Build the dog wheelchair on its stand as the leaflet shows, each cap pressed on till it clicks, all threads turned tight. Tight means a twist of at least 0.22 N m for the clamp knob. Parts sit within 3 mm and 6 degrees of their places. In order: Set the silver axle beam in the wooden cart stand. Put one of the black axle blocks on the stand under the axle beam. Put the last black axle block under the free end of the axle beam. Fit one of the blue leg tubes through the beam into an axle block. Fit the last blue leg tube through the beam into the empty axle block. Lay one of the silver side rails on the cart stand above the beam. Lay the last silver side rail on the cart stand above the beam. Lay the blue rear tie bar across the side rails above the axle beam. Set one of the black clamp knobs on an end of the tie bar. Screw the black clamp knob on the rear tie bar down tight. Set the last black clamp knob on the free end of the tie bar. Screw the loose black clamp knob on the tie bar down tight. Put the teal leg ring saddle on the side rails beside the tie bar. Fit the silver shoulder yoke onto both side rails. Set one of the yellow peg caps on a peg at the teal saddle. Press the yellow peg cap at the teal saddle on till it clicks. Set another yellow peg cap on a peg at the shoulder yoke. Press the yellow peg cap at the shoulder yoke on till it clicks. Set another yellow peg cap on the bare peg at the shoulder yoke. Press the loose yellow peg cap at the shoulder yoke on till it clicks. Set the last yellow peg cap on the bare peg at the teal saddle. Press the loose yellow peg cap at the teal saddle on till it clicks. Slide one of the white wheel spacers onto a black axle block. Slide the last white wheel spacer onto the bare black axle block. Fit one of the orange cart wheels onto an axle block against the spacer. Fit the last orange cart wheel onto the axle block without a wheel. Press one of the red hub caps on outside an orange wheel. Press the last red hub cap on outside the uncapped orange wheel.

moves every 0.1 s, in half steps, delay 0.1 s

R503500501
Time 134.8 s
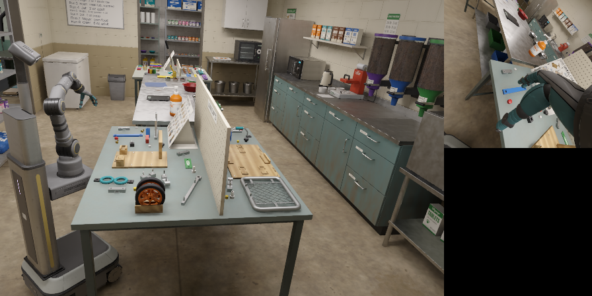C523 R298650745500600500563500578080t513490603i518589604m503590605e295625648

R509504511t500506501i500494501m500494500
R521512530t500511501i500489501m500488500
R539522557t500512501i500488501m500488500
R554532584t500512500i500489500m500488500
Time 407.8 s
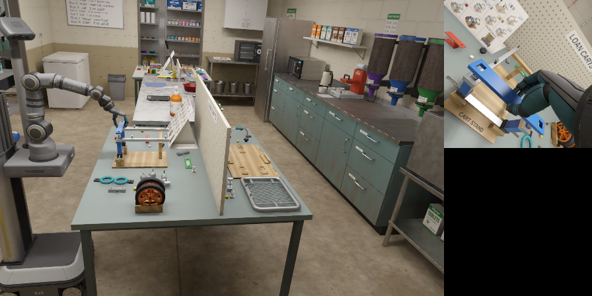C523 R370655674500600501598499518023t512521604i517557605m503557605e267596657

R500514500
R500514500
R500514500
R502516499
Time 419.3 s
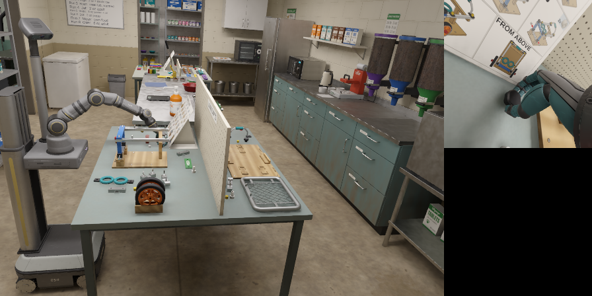C523 R418702733500600500597500478029t513517604i518560605m503559605e327624705

Rt501508499
R500494500
R500476500i500495499
R500452500t500509498
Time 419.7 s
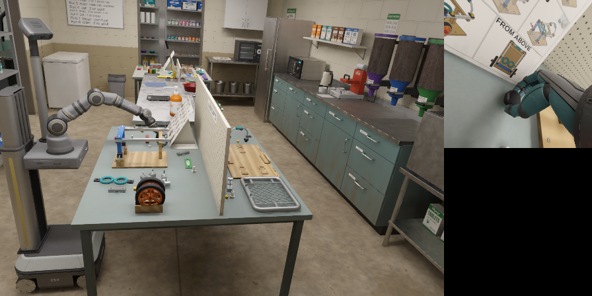C523 R418702734500600500597500478029t513518604i518560605m503558605e326624705

R499424498i499494499
R499402498
R499382498m501497499
R499366498
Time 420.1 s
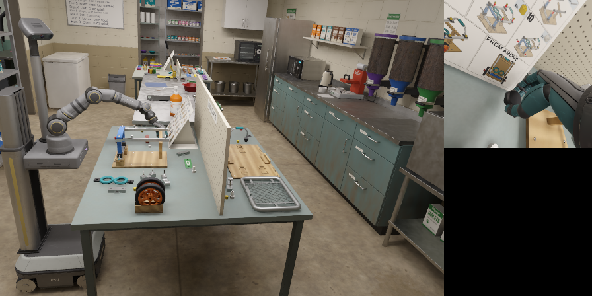C523 R418690734500600500597500478029t513518604i517560605m503558605e325621703

R498354496
R497350497t500510498
R491350493i500493498
R482358488500496500500m500496499
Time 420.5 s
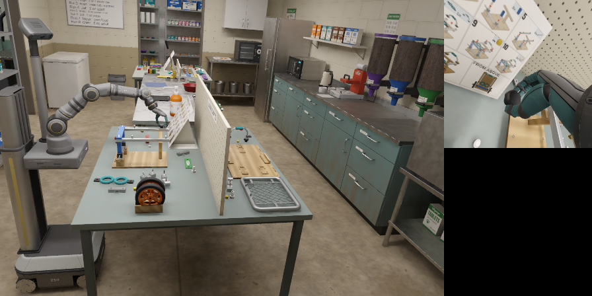C523 R418667733500600500597500478029t513518604i517560605m504558605e321617701

R472390479500476500500
R462426470500452500500i500493499
R451462460500432500500t501511498
R442482455500422500500
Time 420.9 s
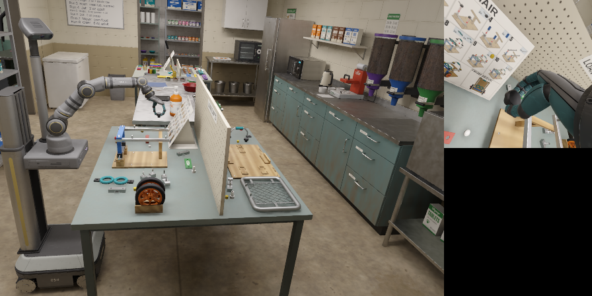C523 R412649729500600500600500499028t513518604i518560605m504558605e315609694

R436492451500420500500
R434498450498418501500
R434500450498418501500
R434500450500418500500
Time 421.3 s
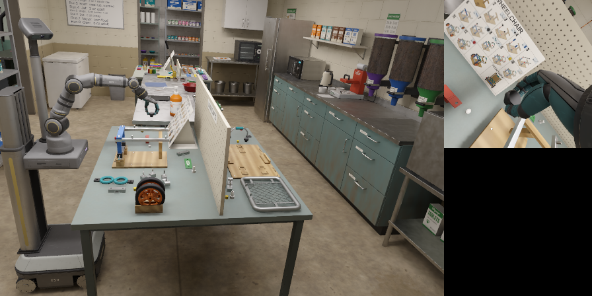C523 R402648722500600500593500538028t513518604i518560605m504558605e306603685

R434500450501418502500e468488459
R434500450501418502500e477492464
R434500450501418502500e485496469
R434500450501418502500e491500473
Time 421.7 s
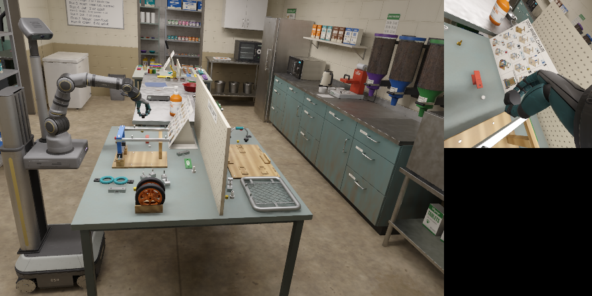C523 R391648714500600499566501575028t513518604i518560605m504558605e300600679

R434500450501418502500
R433500448501416502500
R433500448501416502500
R433500448501418502500
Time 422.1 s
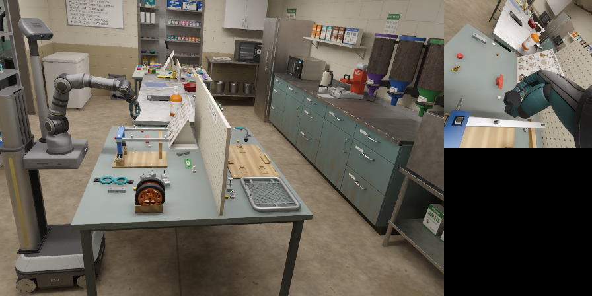C523 R380648706501600499526500597028t513518604i518560605m504558605e298600675

R434500451502422504500
R440500454500428504500
R452500462499442503500
R467500473499456503500
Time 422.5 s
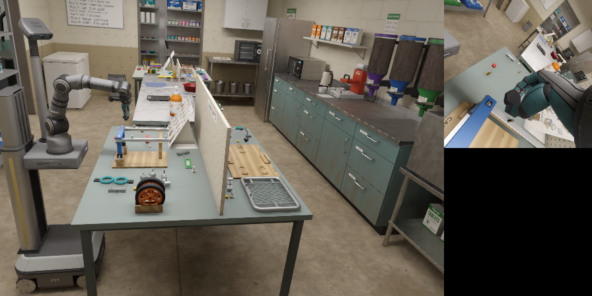C523 R370648698501600500483500598028t513518604i518560605m504558605e299601672

R480500484499474503500
hold
hold
hold
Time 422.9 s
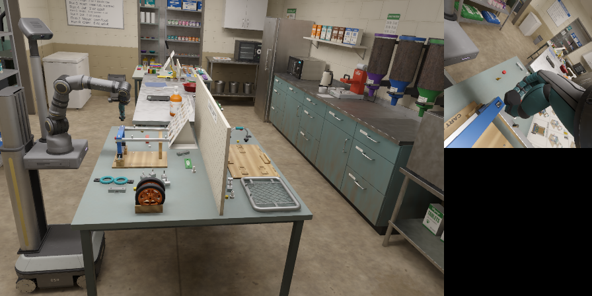C523 R367648696500600500468500595028t513518604i518560605m504558605e300601671

R501500497
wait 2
R500498500
R500488500e499490498
R500472500e499474498
R502454499e500458500
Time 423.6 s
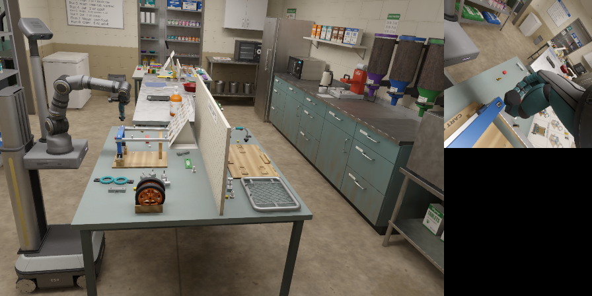C523 R366647696500600500468500595028t513518604i518560605m504558605e300600671

R502440499e500448500
R502436499e500444500
R500440500e500444500
R499452498e498444501
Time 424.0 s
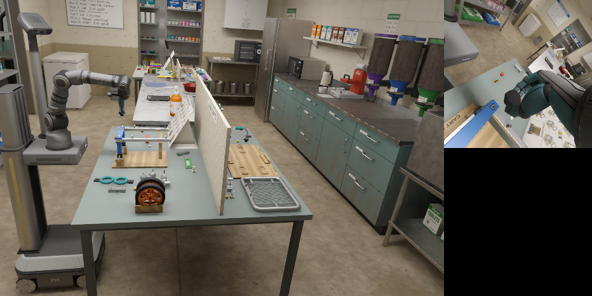C523 R367639696500600500468500595028t513518604i518560605m504558605e300593671

Re498460501
R502488499
hold
hold
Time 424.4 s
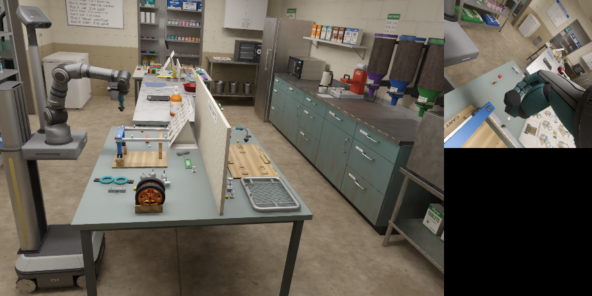C523 R366633696500600500468500595028t513518604i518560605m504558605e300586671

hold
hold
R499518498
R499540498
R499566498
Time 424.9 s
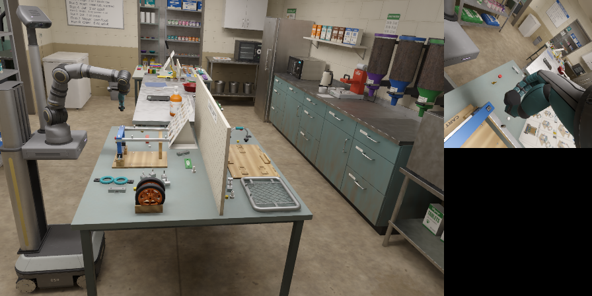C523 R366634696500600500468500595028t513518604i518560605m504558605e300586671

R502578499
R502574499
R502560499
R500538500
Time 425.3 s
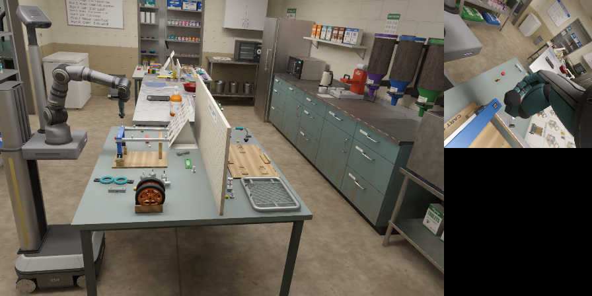C523 R367645696500600500468500595028t513518604i518560605m504558605e301587670

hold
hold
hold
hold
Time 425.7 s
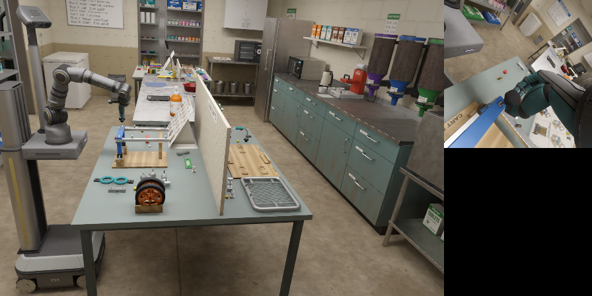C523 R366650696500600500468500595028t513518604i518560605m504558605e302587670

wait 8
R502502499
R502506499502498499500
R502512499
R499514498504498500500
R499514498503498501500
R499514498
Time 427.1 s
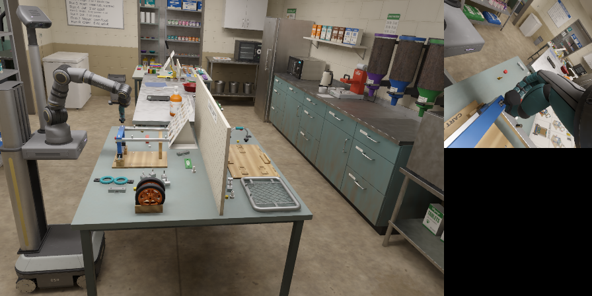C523 R366652696500600501467499594028t513518604i518560605m504558605e302587669

R502514499
R502514499
R502514499
R500514500
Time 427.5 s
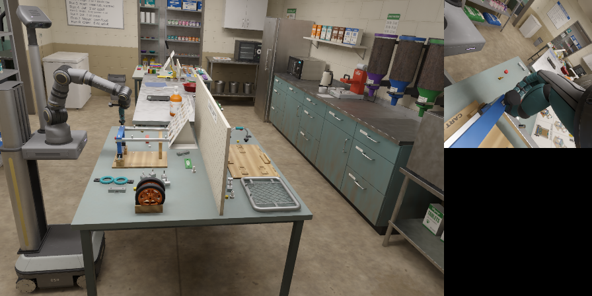C523 R367654696500600501467499594028t513518604i518560605m504558605e303588668

R500512500
hold
R500500500
hold
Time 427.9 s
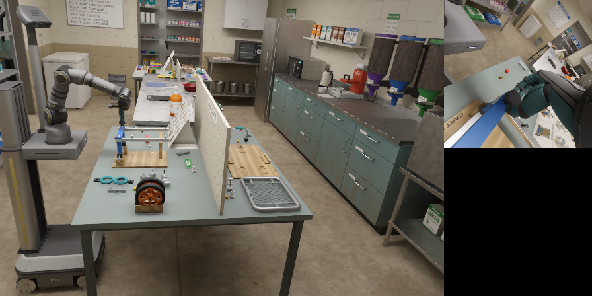C523 R366655695500600501467499594028t513518604i518559605m504558605e303588668

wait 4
R500500500500516500500
R502500499498536501500t501515497i500491498m500496499
R502500499498572501500t501516496i500490497m500495498
R500500500498604501500t502517496i499489497m500494498
